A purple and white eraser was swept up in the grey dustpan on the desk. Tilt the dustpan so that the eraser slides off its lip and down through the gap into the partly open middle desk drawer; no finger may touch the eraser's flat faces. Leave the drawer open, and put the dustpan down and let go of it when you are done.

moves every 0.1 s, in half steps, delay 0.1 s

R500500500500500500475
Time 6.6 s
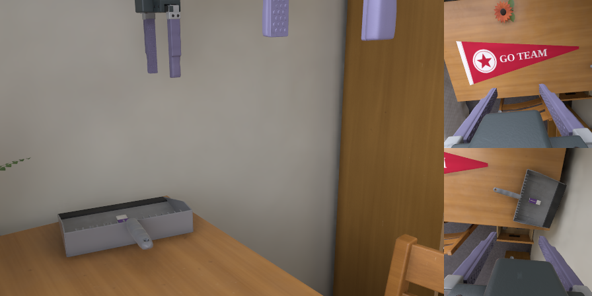C515 R471524465500600500445500584080e499472513 L514503329500600500445500583080e568443345

R499500496500502500500
R496502493498508502500
R492504481498518502500
R486506472497528505500
R478510462496540509500
R472512455496552511500
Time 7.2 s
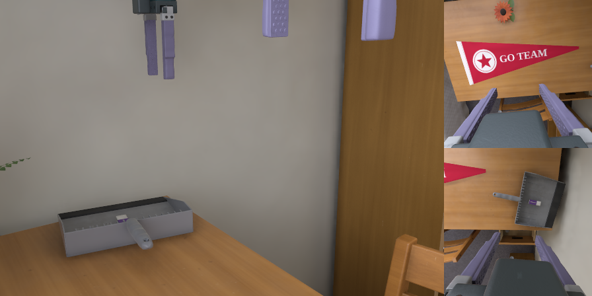C515 R470525463499600500452500588067e499474510 L514503329500600500445500583080e568443345

R467514450497562513500
R463512451497568515500
R463514459499570516500
R464512465501570516500
R470512472503570516500
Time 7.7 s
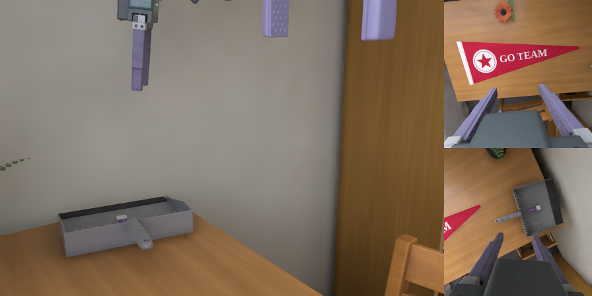C515 R462528451487599501505499600055e500479495 L514503329500600500445500583080e568443345

R473510477504572518500
R481510486505572515500
R488508490509572514500
R496508491511570512500
R505508493510564510500
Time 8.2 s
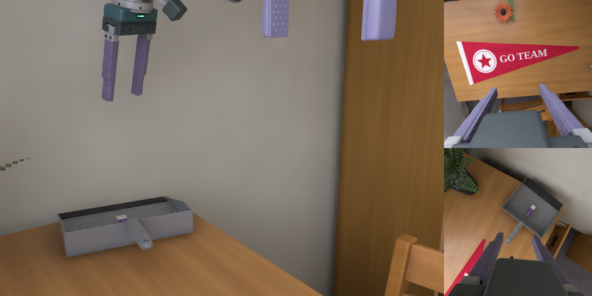C515 R456531446479596517562499578055e502481479 L514503329500600500445500583080e568443345

R509506496508556509500
R512504498508546507500
R511502496507534505500
R510502498505522503500
R504500499502512502500
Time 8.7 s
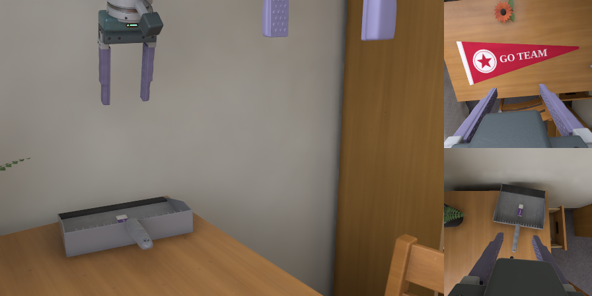C515 R458532445484593533590500544055e503479467 L514503329500600500445500583080e568443345

hold
hold
hold
R500502500
R500508500e497506505 L500506500e500506500
R500518500e497518505 L500518500e500518500
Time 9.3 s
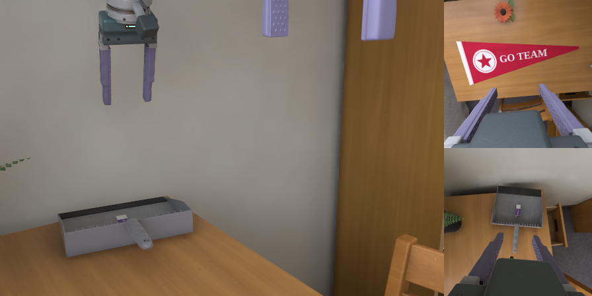C515 R458533444485593535592500539055e503479466 L514503329500600500445500583080e568443345

R500528500e498530502 L500530500e500530500
R500538500e500540500 L500540500e500540500
R500550500e500546500 L500548500e500546500
R500560500e502548500 L500558500e500552502
R500554500e502546500 L500554500e500550502
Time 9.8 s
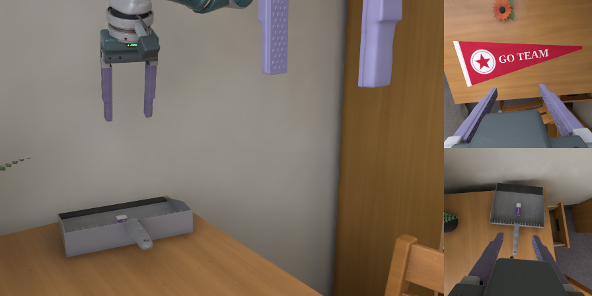C515 R458541445485593535592500539055e502486467 L514511329500600500445500583080e568450345

R502546500e500544500 L500548500e500546500
R500544498e500544502 L500544500e500544500
R500546500e500544500 L500544500e500544500
R500544500e500546500 L500544500e500544500
R500544500e500546500 L500544500e500544500
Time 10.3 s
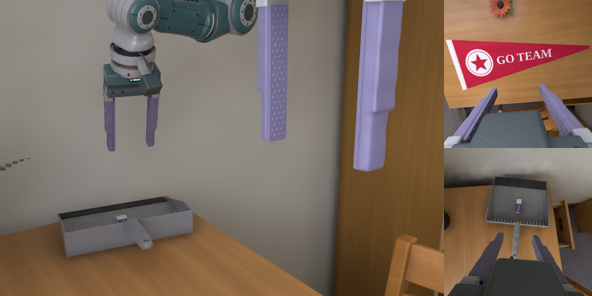C515 R458553444485593535592500539055e502497466 L514524329500600500445500583080e568462345

R500546500e500546500 L500546500e500546500
R500542500e500546500 L500542500e500544500
R500546500e500546500 L500546500e500546500
R500546500e500546500 L500546500e500546500
R500546500e500546500 L500546500e500546500
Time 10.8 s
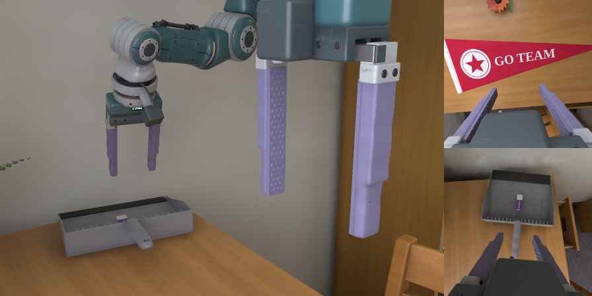C515 R458564444485593535592500539055e502509466 L514535329500600500445500583080e568473345

R500544500e500546500 L500544500e500546500
R500544500e500546500 L500544500e500546500
R500544500e500546500 L500544500e500546500
R500544500e500546500 L500544500e500544500
R500540500e500546500 L500540500e500544500
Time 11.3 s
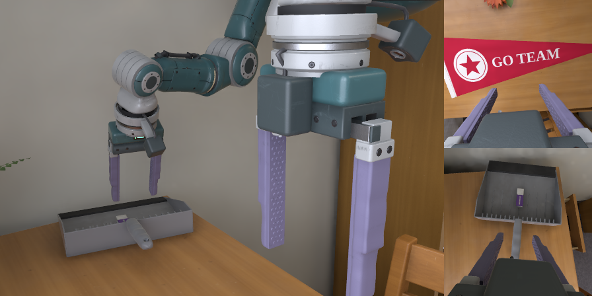C515 R458576444485593535592500539055e502520466 L514546329500600500445500583080e568485345

R500532500e498544500 L500532500e502538498
R500520500e498530500 L500520500e502526498
hold
hold
hold
